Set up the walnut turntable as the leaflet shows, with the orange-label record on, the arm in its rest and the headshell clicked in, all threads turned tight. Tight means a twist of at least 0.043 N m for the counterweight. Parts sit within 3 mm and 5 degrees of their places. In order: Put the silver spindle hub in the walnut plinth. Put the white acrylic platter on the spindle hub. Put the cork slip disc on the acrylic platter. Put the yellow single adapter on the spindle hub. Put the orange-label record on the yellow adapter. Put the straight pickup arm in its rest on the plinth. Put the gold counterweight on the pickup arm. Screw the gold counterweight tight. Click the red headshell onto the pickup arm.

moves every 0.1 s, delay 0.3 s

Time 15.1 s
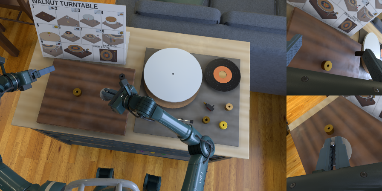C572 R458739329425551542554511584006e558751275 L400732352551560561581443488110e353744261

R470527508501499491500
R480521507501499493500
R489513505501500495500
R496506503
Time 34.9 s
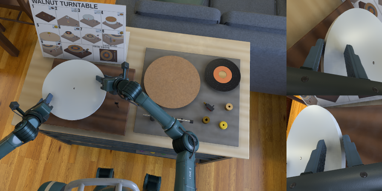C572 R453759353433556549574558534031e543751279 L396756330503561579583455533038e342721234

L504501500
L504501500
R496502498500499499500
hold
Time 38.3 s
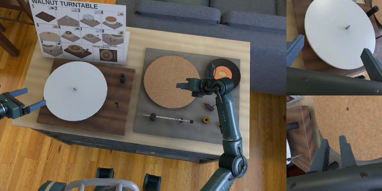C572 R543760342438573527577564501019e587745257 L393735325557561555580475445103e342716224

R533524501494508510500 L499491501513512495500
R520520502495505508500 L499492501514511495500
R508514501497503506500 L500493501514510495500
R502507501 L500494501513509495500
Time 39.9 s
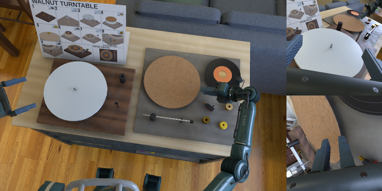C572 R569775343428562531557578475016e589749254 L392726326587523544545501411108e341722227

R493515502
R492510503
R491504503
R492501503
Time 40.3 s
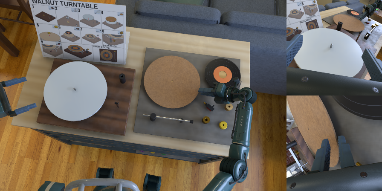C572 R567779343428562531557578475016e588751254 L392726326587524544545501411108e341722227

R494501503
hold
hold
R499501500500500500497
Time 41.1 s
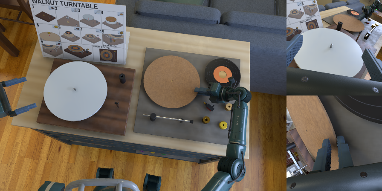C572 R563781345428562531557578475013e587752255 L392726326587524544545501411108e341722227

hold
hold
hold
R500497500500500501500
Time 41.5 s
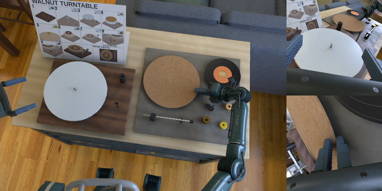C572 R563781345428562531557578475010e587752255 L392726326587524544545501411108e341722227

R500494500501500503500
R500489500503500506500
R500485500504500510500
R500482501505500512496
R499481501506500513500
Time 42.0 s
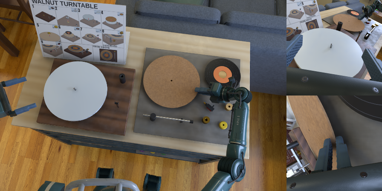C572 R563779345425559532554581476008e587753255 L392726326587524544545501411108e341722227

R498483501506500513500
R498488501504500511500
R499491501503500508500
R499494500502500504500
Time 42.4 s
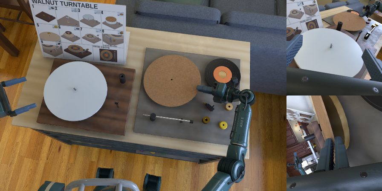C572 R563771345416541536538591484004e587754254 L392726326587524544545501411108e341722227

R500498500501500502500
R500500500
hold
hold
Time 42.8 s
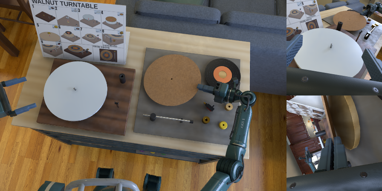C572 R562768345412530537528595488002e586755254 L392726326587524544545501411108e341722227

R500494500500500501500
R500486500501500504500
R500476500504501507500
R499471501506504509500e502507493
R497477501506509509500e505517484
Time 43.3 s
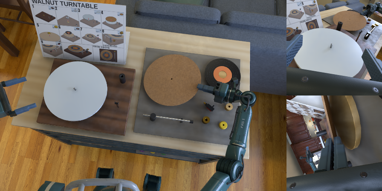C572 R562767345412529537526596488002e586755254 L392726326587524544545501411108e341722227

R495485502507512508500
R493489501508514508500
R489489499507514509500
R484489497507514509500
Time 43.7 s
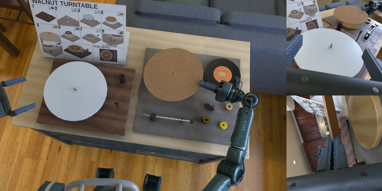C572 R562757346412516545514599493002e587759250 L392726326587523544545501411108e341722227

R479489496507514509500
R471489493506514509500
R463489490505513508500
R457489488504511507500
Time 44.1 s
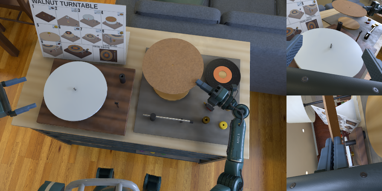C572 R557752346424499564502600503002e588770238 L392726326587524544545501411108e341722227

R456490487502508506500
R467493489501504504500
R479496493500502502500
R483497496e508488503
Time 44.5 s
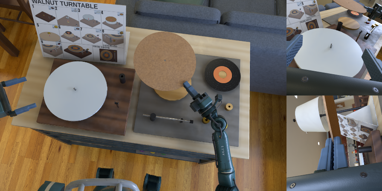C572 R541747342439486578491599511002e588776228 L392726326587524544545501411108e341722227

R483497496e512479506
R482497495e519463509
R483496494500500501500e520453512
R477497492499500501500e513455516
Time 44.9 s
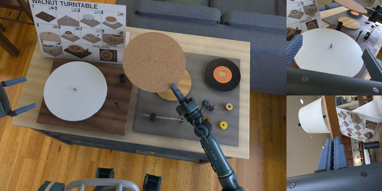C572 R529745338443483581488599512002e593771228 L392726326587524544545501411108e341722227

R467498489497500500500e504467519
R458499487496499499500
R452500486495498499500
R450500485495497498500
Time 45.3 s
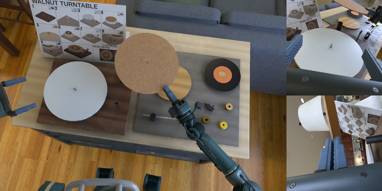C572 R521743335443483581486598511002e600752233 L392726326587524544545501411108e341722227

R449500484495497497500
R449500484495497497500
R449501484494496497500e474484536
R449502484494496496500e470483536
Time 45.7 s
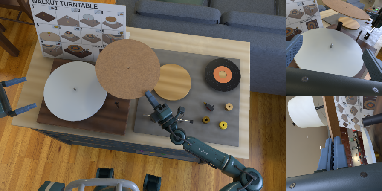C572 R501743329442490581488599504002e597743245 L392726326587524544545501411108e341722227

R450502484495498496500e465488535
R450503484496499496500e459492534
R450504484497500496500e455495532
R451506485498502496500e449499529
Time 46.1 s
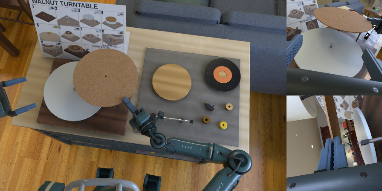C572 R478744322438500578494600495002e585737261 L392726326587524544545501411108e341722227

R452508485499505497500e442504526
R457511487500508497500e440507521
R467514491502511497500
R478512494503511498500
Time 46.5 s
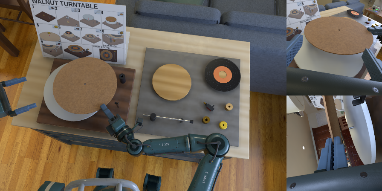C572 R456746315439508579501599490002e565734275 L392726326587524544545501411108e341722227

R489509497503508499500
R497505499502504500500
R500502500
hold
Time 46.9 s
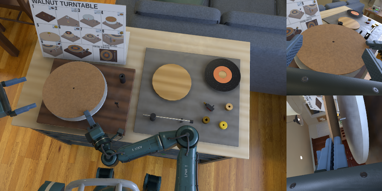C572 R441751311452509587504600492002e540739282 L392726326587524544545501411108e341722228

hold
R499501500502500501500
R499503500503501501500
R499506501503501501500
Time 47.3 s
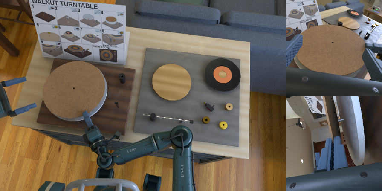C572 R440752310455508589504600493002e537741282 L392726326587524544545501411108e341722228

R500507501
R500507500501500501500
R500507500
R500507500
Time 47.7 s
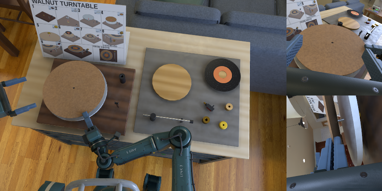C572 R440754311456504590502600496002e536742282 L392726326587524544545501411108e341722228

R500506500
hold
hold
hold
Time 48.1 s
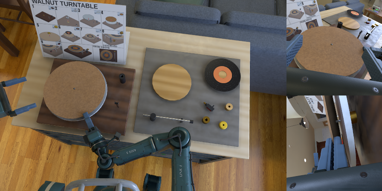C572 R440757311456503590502600497002e536745281 L392726326587524544545501411108e341722228

R500498500500500500511
R500497500
hold
hold
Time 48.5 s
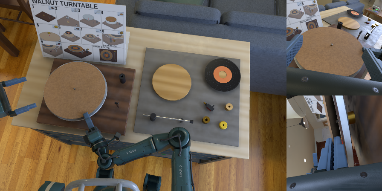C572 R440758311456504590502600497003e536745281 L392726326587524544545501411108e341722228

hold
R502500497
R504500493
R506499490
R507497487
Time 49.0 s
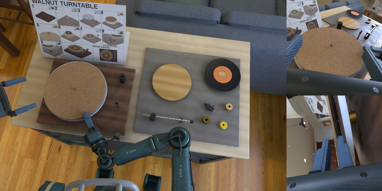C572 R440757311456503590502600497013e536745281 L392726326587524544545501411108e341722228

R507493486501497502500e509495500
R508489487502493506503
R508487492503489509500
R508487496504487510503
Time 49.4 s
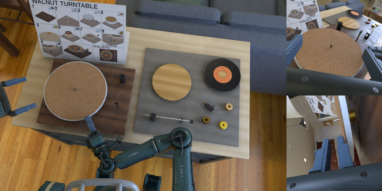C572 R442756305455503589501600497013e538745281 L392726326587524544545501411108e341722228

R512486498505486510500
R519486497506485509503e545491489
R530487496507484506500
R538489495508484503504
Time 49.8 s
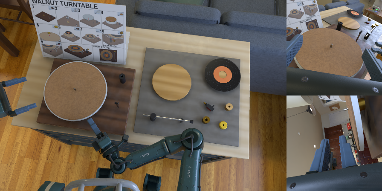C572 R446750302441492580488599501019e548743280 L392726326587524544545500411108e341722227

R545493496508487498500e564486463
R551495497508490493503e560482455
R552498497508493488500e556479449
R552502498507497485500e547481446
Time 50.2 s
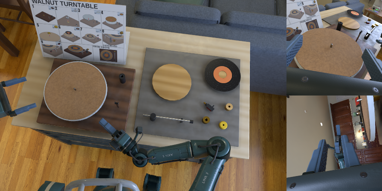C572 R460745301425479563479598508026e572740271 L392726326587524544545501411108e341722227

R551503499506500484500e539484444
R549504499505501483504e531488443
R545505500504503482500e522491448
R542506501502504482500e516493453
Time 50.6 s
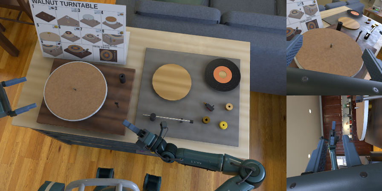C572 R484745299417488554497598517029e596731249 L392726326587524544545501411108e341722227

R542507502501505482500e512494455
R539507501501506483504e508491462 Le500500500
R529505500500505488500
R519504501500504492500 L500501500
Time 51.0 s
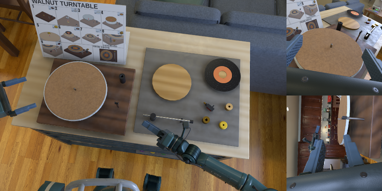C572 R504747299419508558525594521033e607727226 L392726326587523544545501411108e341722227

R515504501500503493500
R515503501499503493500
R518503500499505492500
R527506501499507489500
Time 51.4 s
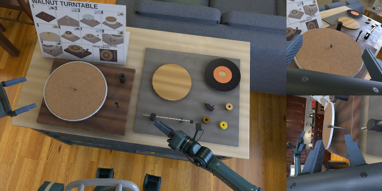C572 R515750299426521563542588520037e609724213 L392726326587524544545501411108e341722227

R536508502498509486504
R538508502497510485500
R538509501496510485500e499510482
R538509501496511485500e499510485
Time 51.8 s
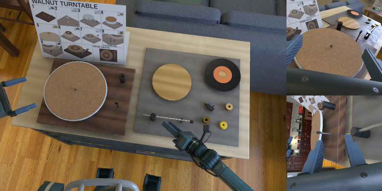C572 R526752300435533569557581514037e609725205 L392726326587524544545501411108e341722227

R538509501496512485503e499508489
R536509501495512486500 Le500497499
R535510500495512487500
R535510500495512487500
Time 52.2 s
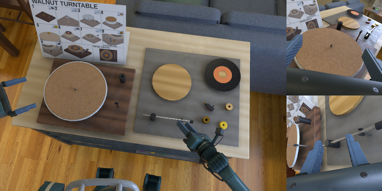C572 R543756300457550575575566499044e609730197 L392726326587524544545500411108e341723228

R534511500494513487503
R532510500494513488500
R531510500494513488500
R530511500495513488500
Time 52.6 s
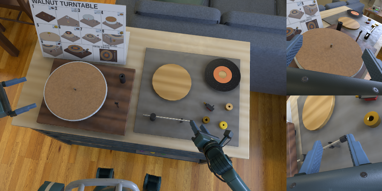C572 R558760300482562576585549480047e608730194 L392726326587524544545501411108e341722227

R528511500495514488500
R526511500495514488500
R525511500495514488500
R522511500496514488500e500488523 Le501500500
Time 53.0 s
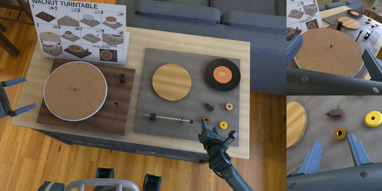C572 R572765300509569572586531459047e609729197 L392726326587524544545501411108e341722227

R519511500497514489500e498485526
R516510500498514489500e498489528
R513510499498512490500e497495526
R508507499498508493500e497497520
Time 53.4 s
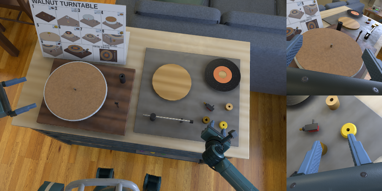C572 R583770300537569562579512440047e609725206 L392726326587524544545501411108e341722227

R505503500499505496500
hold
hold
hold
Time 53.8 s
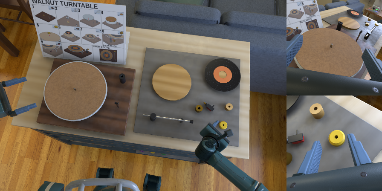C572 R588774300554565553570500428047e608722216 L392726326587524544545501411108e341723228

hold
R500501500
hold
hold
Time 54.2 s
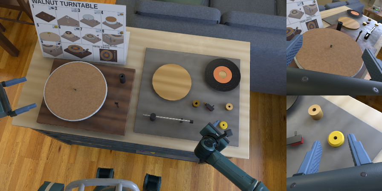C572 R588774300555565552569500428047e608721218 L392726326587524544545501411108e341723228

R500501500
R501503501
R503507503
R506512506
R508514508
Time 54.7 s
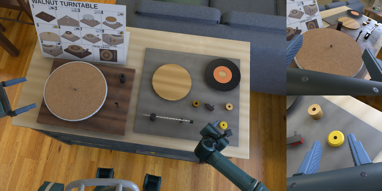C572 R588774300555565553569500428047e608722217 L392726326587524544545501411108e341723228

R508513507
R507511506
R505508505
R504506504
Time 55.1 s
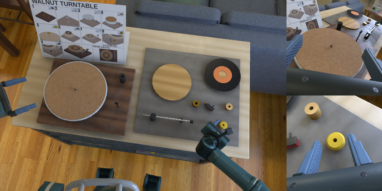C572 R591780303555565552569500428047e608722219 L392726326587524544545501411108e341723228

hold
hold
R500501500500500500480
hold
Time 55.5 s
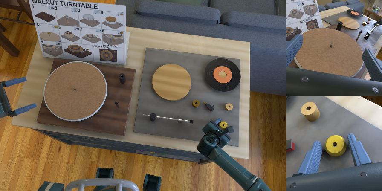C572 R593783305555565553569500428047e608723220 L392726326587524544545501411108e341723228

hold
hold
hold
hold
R500495500
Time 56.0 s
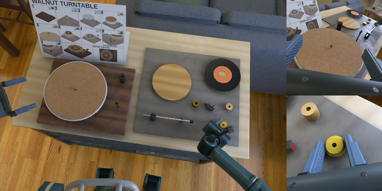C572 R593783305555564553569500428036e608723220 L392726326587524544545501411108e341723228

R499488500499499500500
R495480501500495500500
R490475503500489500500
R483473504500485500500
R477473506500483500500
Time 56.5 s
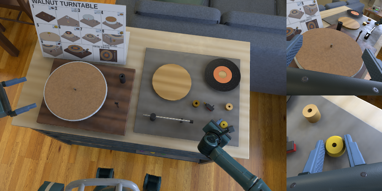C572 R593780305555565553570499428036e608723219 L392726326587524544545501411108e341723228

R469474507500482500500
R462474508500482500500e498490505
R456476509500483500500e497485513
R452479509500484500500e496483518
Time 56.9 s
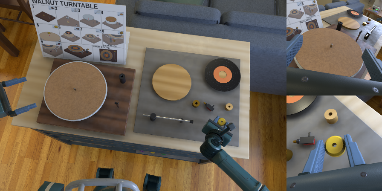C572 R586769307543565563583499444036e609722214 L392726326587524544545501411108e341723228

R450482509500484500500
R449483509500484500500
R449485509500485500500
R448487509500486501500e486479529
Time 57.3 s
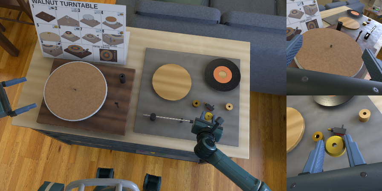C572 R567758310525565572595499467036e607717219 L392726326587524544545500411108e341723228

R448489509500487501500
R448489510501487500500
R448491509500487500500
R448492509500487500500e476484530
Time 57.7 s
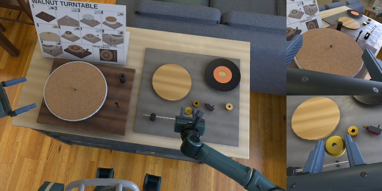C572 R544752314508565575599499490036e602708231 L392726326587524544545501411108e341723228

R448493509500487500500e474485529
R447494509500487501500e473489528
R448495509500487501500e473492526
R448495509501487500500e470494526
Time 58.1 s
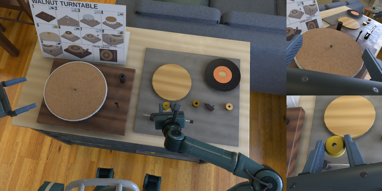C572 R521747318493565576600499509036e592701246 L392726326587524544545501411108e341723228

R447496509501487500500e469495525
R447498509500487500500e468497523
R447499509500487500500e468500522
R448499509500487501500e468502520
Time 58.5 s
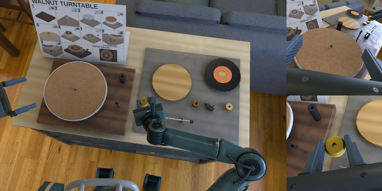C572 R497745323478565573596500529036e580697258 L392726326587524544545501411108e341723228

R449501509500486501500e468504519
R448503510501485500500e467507518
R449505510501484500500e467510517
R450507510500483500500e467512515
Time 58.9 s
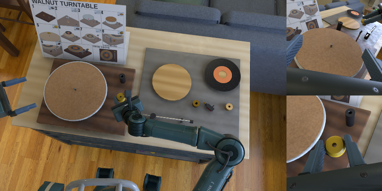C572 R474745327464565567588500547036e565696268 L392726326587524544545501411108e341723228

R453510510500483501500e469516514
R457512510500483501500
R465513509501483500500
R473513508501485500500
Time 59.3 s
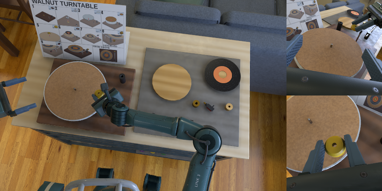C572 R451747331449565556574500567036e549700276 L392726326587524544545501411108e341723228

R483510506500489501500
R490507503500494501500
R496504501500497500500
R499500501
